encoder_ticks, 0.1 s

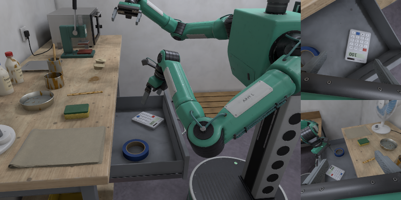R joints 65 55 -33 89 121 -79 128, 638 -302 470, 23 88 -43, 97 -19 13, 110. L joints 58 19 -66 113 -130 95 38, 528 -31 177, 30 -23 -93, -66 -75 -3, 110. Torso joints 627. Camera 619 858 658, -8 -87 -49, -100 9 1
2790,2679,1673,3058,3425,1147,3506,110,2711,2262,1292,3331,565,3131,2480,110,627

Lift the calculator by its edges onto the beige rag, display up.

2790,2679,1673,3058,3425,1148,3507,110,2685,2229,1257,3282,529,3092,2475,110,627
